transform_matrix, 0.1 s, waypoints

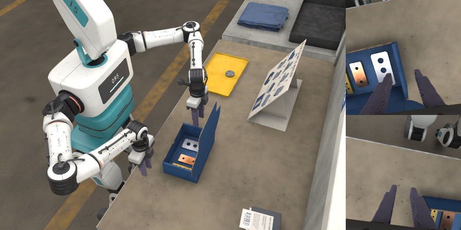R 346 -176 102, 0 0 -100, -4 100 0, 30. L 449 150 127, 3 -1 -100, 3 100 -1, 50. Base. Camera 822 -729 1187, -34 59 -73, 90 43 -7
right matrix: -0.999 -0.040 -0.002 0.346 -0.040 0.999 0.000 -0.176 0.002 0.001 -1.000 0.102; gripper: 0.030
left matrix: -0.999 0.032 0.030 0.449 0.032 0.999 -0.011 0.150 -0.030 -0.010 -0.999 0.127; gripper: 0.050
base: 0.000 0.000 0.000

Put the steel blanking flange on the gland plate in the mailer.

right matrix: -0.999 -0.040 -0.002 0.347 -0.040 0.999 -0.002 -0.176 0.002 -0.002 -1.000 0.103
left matrix: -0.999 0.036 0.023 0.443 0.035 0.999 -0.005 0.215 -0.023 -0.004 -1.000 0.125
